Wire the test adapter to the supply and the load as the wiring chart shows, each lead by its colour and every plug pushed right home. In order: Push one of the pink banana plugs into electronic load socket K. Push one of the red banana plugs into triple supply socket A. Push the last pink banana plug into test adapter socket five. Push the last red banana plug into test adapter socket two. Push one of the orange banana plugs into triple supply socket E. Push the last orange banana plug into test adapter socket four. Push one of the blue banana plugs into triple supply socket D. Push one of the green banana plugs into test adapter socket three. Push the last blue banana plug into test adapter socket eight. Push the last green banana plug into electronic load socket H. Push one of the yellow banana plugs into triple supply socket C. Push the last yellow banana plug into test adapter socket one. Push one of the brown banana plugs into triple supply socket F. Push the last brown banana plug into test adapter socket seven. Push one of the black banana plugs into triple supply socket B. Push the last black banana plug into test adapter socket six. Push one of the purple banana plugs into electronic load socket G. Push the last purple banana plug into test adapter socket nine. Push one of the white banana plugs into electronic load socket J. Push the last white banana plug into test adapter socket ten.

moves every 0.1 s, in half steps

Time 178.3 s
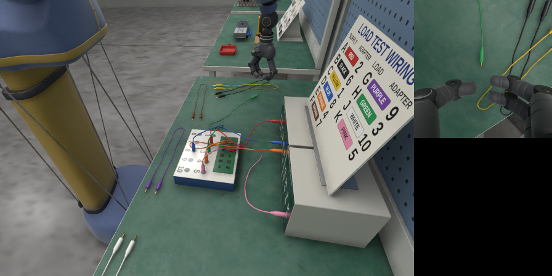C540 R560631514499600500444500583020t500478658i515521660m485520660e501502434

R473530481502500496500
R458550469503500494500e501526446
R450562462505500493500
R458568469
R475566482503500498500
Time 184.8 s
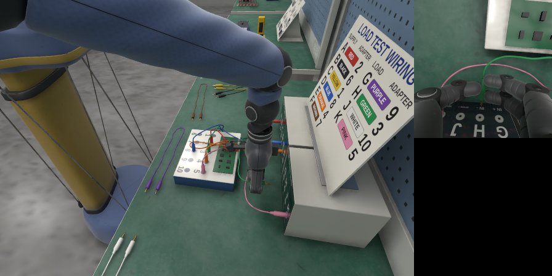C540 R528640359502600499519501598003t500486659i515510660m485513660e448497310

hold
R497500502
R499496503
hold
hold
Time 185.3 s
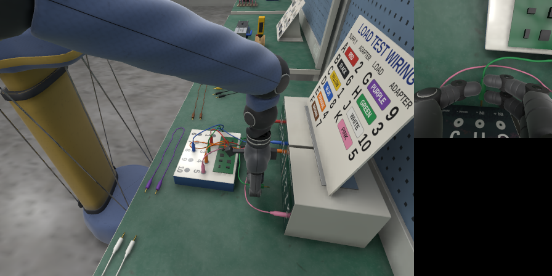C540 R528643359503600499519501598003t500486659i515510660m485513660e448499310

R520494498501500497500
R541490495
R545492494
R536494495499502498500
R526496497
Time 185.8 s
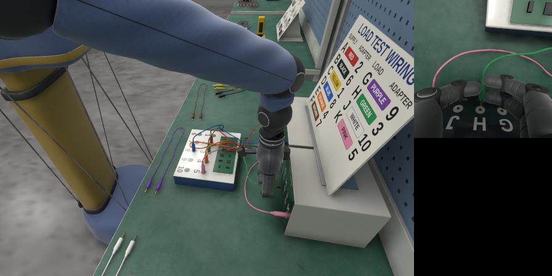C540 R537642357504600499519500598003t500486659i515510660m485513660e452499313

R515498498
R507498500
hold
hold
hold
